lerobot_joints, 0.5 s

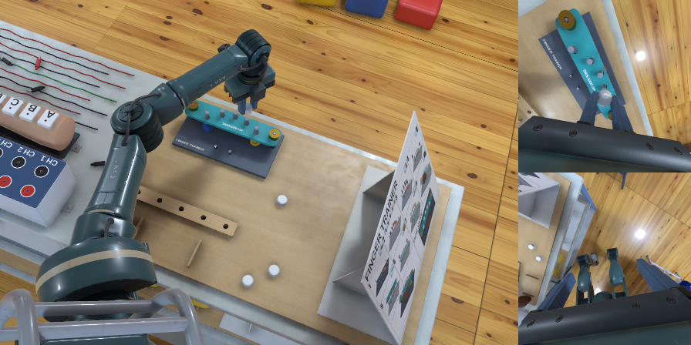R joints 118 37 -88 118 -61 96 -98, 335 -109 328, 0 0 -100, 0 -100 0, 110. L joints 66 69 -56 51 -105 94 -97, 445 638 138, 0 1 -100, 97 24 0, 23. Torso joints 357. Base. Camera 150 -115 1217, 21 45 -87, 95 -31 7
{"right_j1.pos": 118.1, "right_j2.pos": 37.4, "right_j3.pos": -88.1, "right_j4.pos": 117.6, "right_j5.pos": -61.2, "right_j6.pos": 96.0, "right_j7.pos": -97.7, "right_grip.pos": 100, "left_j1.pos": 66.1, "left_j2.pos": 68.7, "left_j3.pos": -55.6, "left_j4.pos": 51.3, "left_j5.pos": -104.8, "left_j6.pos": 93.8, "left_j7.pos": -96.6, "left_grip.pos": 21, "t1.pos": 356.7, "forward.pos": 0.0, "left.pos": 0.0, "turn_left.pos": 0.0}

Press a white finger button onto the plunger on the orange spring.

{"right_j1.pos": 118.1, "right_j2.pos": 37.4, "right_j3.pos": -88.1, "right_j4.pos": 117.6, "right_j5.pos": -61.2, "right_j6.pos": 96.0, "right_j7.pos": -97.7, "right_grip.pos": 100, "left_j1.pos": 61.9, "left_j2.pos": 68.9, "left_j3.pos": -56.0, "left_j4.pos": 52.0, "left_j5.pos": -103.0, "left_j6.pos": 89.8, "left_j7.pos": -95.8, "left_grip.pos": 0, "t1.pos": 356.7, "forward.pos": 0.0, "left.pos": -0.1, "turn_left.pos": 0.0}
